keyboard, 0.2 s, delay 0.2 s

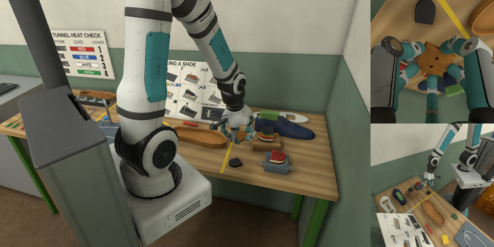R 163 557 759, 19 96 21, 41 -27 87, 47, tips 0 -31 147, 31 -10 147, 19 26 147, -19 26 147, -28 -9 147. Camera 692, -4 54 84, 100 8 0

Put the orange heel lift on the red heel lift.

> d48 f7 s14 k4 e7 j5 x15
